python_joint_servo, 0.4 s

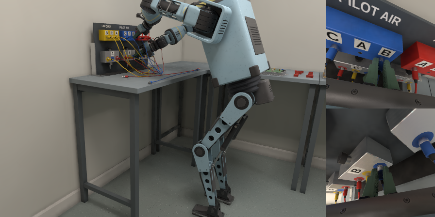R joints 117 23 -119 88 18 -34 -43, 690 -52 958, 80 36 -48, 2 -82 -58, 11. L joints 130 2 -111 74 58 -56 -86, 692 -47 1093, 81 -11 -58, -1 -99 17, 11. Torso joints 444. Base. Camera -444 1465 1107, 49 -83 -28, -86 -52 3
right.servo_j([2.045, 0.402, -2.074, 1.539, 0.320, -0.593, -0.746])
right.gripper.move(0.011)
left.servo_j([2.277, 0.043, -1.940, 1.290, 1.010, -0.976, -1.502])
left.gripper.move(0.011)
torso.move(0.444)
base.move(0.000, 0.000, 0.000)

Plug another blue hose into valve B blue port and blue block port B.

right.servo_j([2.045, 0.408, -2.071, 1.553, 0.313, -0.607, -0.742])
right.gripper.move(0.000)
left.servo_j([2.280, 0.045, -1.940, 1.300, 1.013, -0.985, -1.497])
left.gripper.move(0.000)
